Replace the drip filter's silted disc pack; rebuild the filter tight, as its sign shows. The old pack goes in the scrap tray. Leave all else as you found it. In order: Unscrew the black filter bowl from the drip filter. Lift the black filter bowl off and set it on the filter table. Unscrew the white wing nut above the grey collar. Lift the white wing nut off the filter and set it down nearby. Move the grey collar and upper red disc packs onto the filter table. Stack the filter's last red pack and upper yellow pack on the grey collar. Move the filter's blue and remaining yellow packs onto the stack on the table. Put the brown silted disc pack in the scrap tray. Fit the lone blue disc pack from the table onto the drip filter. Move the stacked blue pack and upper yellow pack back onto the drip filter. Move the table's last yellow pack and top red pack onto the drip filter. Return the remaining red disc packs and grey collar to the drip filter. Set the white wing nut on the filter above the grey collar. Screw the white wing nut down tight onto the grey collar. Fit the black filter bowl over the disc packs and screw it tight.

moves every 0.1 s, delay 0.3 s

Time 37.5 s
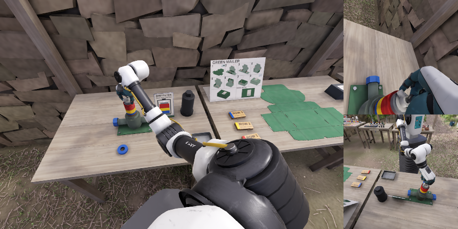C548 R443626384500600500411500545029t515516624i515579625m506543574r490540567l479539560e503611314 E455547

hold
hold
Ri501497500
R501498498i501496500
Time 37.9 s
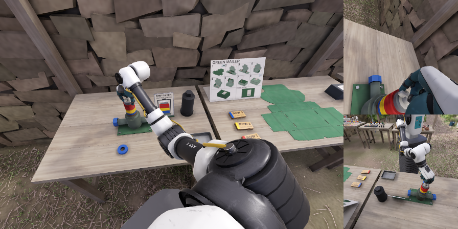C548 R444626382500600500410500545029t515516624i515578625m506543574r490540567l479539560e505612313 E455547

R507498495
R513498493
R520498497
R522498504
R519498514
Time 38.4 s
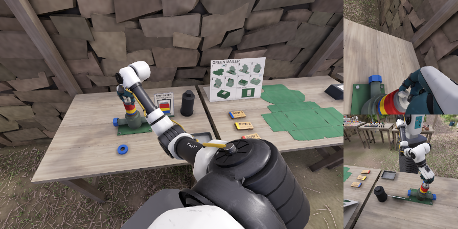C548 R445626382500600500410500544029t515516624i515578626m506543574r490540567l479539560e505613313 E455547

R512498520i499496499
R500497523
R489498522
R479498513i498503500
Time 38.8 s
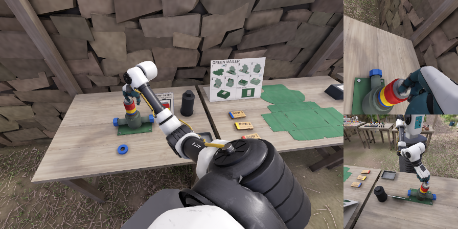C548 R452626383500600500410500544028t515516624i516576626m506543574r490540567l479539560e513613315 E455547

R475499503i498505501
R476498491i499506501
R482498482i499506501
R492497475i500505500
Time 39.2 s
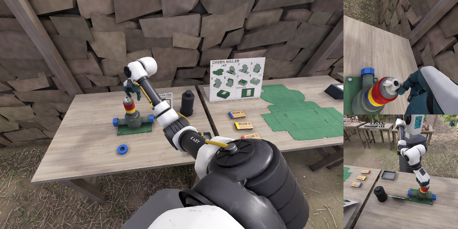C548 R449626391500600500410500544026t515516624i515571624m506543574r490540567l479539560e508608319 E455547

R503497473i500504500
R513497478
R520498486i501499500
R524498498i501497500
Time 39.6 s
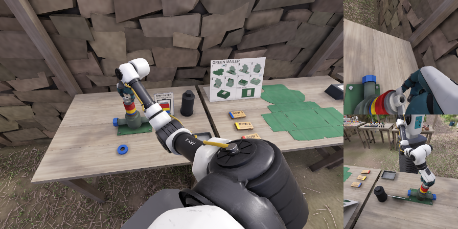C548 R443626386500600500410500545029t515516624i514578626m506543574r490540567l479539560e503609315 E455547

R523498508i501495500
R516498518i501493500
R508498525i499494500
R495498525i498498500
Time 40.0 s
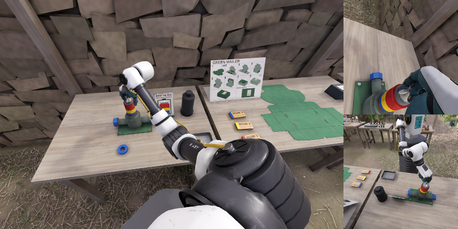C548 R449625381500600500410500544032t515516624i515583626m506543574r490540567l479539560e510614313 E455547

R485499520
R476499508i498503500
R474498497i499505500
R478498486i499506500
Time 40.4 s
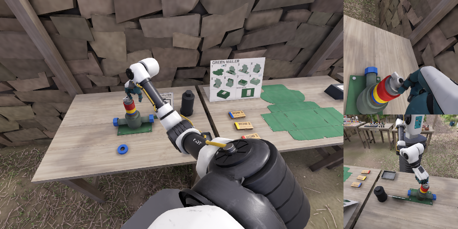C548 R453625389500600500410500544027t515516624i516573625m506543574r490540567l479539560e511610319 E455547

R486497478
R498498474i500504500
R508497475
R518498483
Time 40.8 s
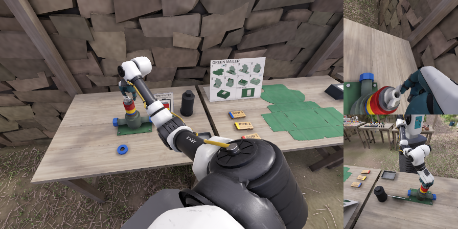C548 R444625390500600500410500544028t515516624i514575625m506543574r490540567l479539560e503607317 E455547

R523498491i501498500
R524498503i501496500
R520498513i501495500
R511498521i500494500
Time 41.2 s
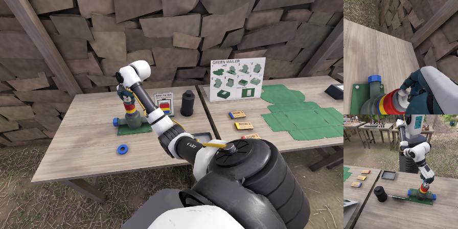C548 R446625381500600500410500545031t515516624i514582625m506543574r490540567l479539560e506613313 E455547

R502498525
R490498523i498500500
R480499516i498503500
R474499504i498504500
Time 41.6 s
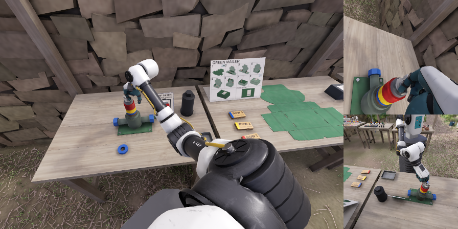C548 R453625385500600500410500544028t515516624i517575625m506543574r490540567l479539560e513612317 E455547

R475498493i498505500
R482497481i499505500
R491497475i500505500
R503498474
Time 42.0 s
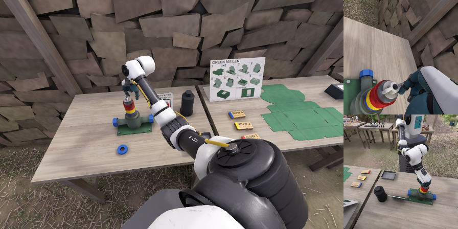C548 R447625391500600500410500544027t515516624i515573625m506543574r490540567l479539560e506607319 E455547

R513498478
R521498487i501499500
R524498497i501497500
R522498508i501495500
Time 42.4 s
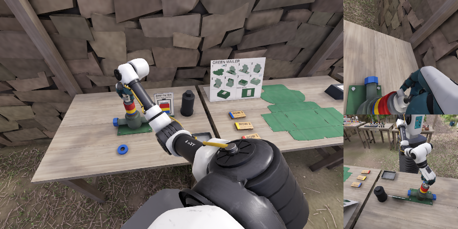C548 R443624384500600500411500545030t515516624i514580625m506543574r490540567l479539560e503610314 E455547

R517498517i501494500
R507498524i499494500
R496498526
R484498519
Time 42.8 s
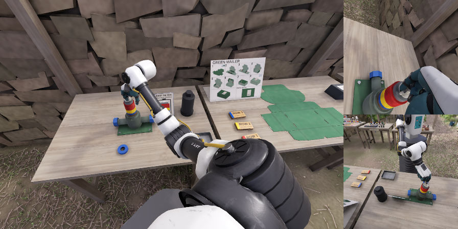C548 R451624382500600500410500544031t515516624i516581625m506543574r490540567l479539560e512614315 E455547

R477498510i498504500
R475498497i498505500
R477498487i499506501
R486498479i499505501
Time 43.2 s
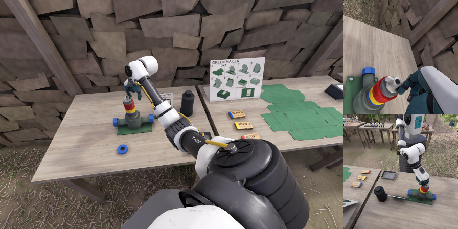C548 R451624391500600500410500544026t515516624i516572625m506543574r490540567l479539560e509608320 E455547

R495498476i500504500
R503498479
R507498485i501500500
R500498498i501499500
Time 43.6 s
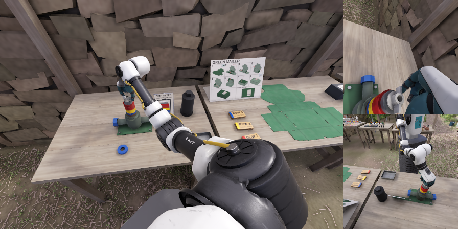C548 R443624388500600500410500545029t515516624i514578626m506543574r490540567l479539560e503608316 E455547

R491499509i501498500
R489499518
R494499519i500499500
R499499513
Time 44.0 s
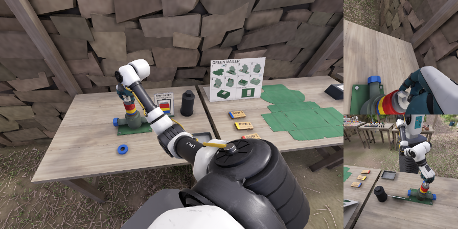C548 R444624383500600500410500545030t515516624i515579626m506543574r490540567l479539560e504611314 E455547

hold
hold
hold
hold
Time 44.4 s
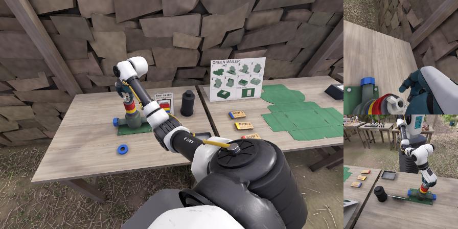C548 R442625389501600500410501544029t515516624i515577625m506543574r490540567l479539560e501606317 E455547

Rt500505500i500495500
hold
Ri500495500
Rt500504500i500495500
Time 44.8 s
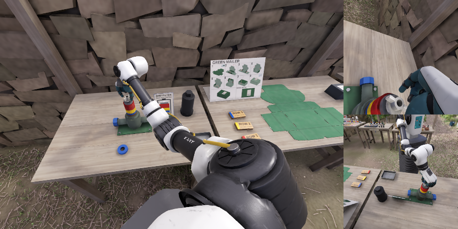C548 R441624390500600500410500544029t515516624i515577625m506543574r490540567l479539560e501606317 E455547

Rt500504500i500495500
Rt500504500i500495500
Rt500504500i500495500
Rt500504500i500495500
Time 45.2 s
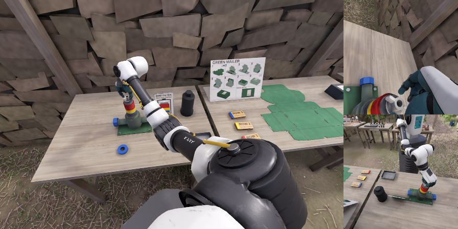C548 R441625390500600500410500544021t515521624i515572626m506543574r490540567l479539560e501606317 E455547

Rt500504500i500495500
Rt500504500i500494500
Rt500505500i500494500
Rt500501500i500498500
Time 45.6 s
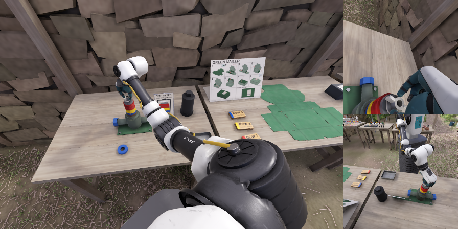C548 R441625390500600500410500544014t515526624i516566626m506543574r490540567l479539560e501606317 E455547

Rt500505499i500494498m500500499r500500499
Rt500509497i501490496m500500497r500500497l501500498
R500496499t501511497
R500490499t501512497i502490497m500500497r500500497l501500497
